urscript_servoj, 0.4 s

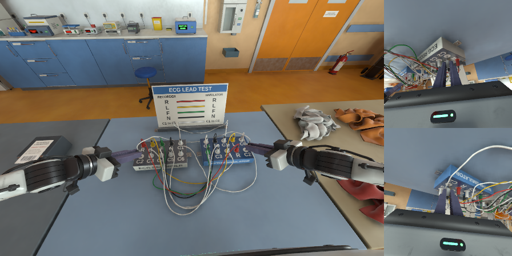R joints 79 87 -111 128 25 -22 54, 462 -284 78, 69 34 -64, -44 90 0, 11. L joints 74 77 -105 127 32 -23 44, 464 203 79, 61 -47 -63, 61 79 0, 11. Torso joints 366. Base. Head -4 46. Camera 150 -6 536, 70 -5 -72, -7 -100 0
servoj([1.3736, 1.5217, -1.9444, 2.2290, 0.4289, -0.3834, 0.9472]) # right
rq_move(233) # right
servoj([1.2931, 1.3510, -1.8357, 2.2209, 0.5611, -0.3973, 0.7687]) # left
rq_move(233) # left
set_torso([0.366])
set_base([0.000, 0.000, 0.0000])
set_head([-0.0736, 0.7986])

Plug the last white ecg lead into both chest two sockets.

servoj([1.3344, 1.5003, -1.9461, 2.2031, 0.3294, -0.3656, 1.0321]) # right
rq_move(254) # right
servoj([1.2435, 1.3346, -1.8225, 2.1948, 0.4955, -0.3800, 0.8116]) # left
rq_move(255) # left
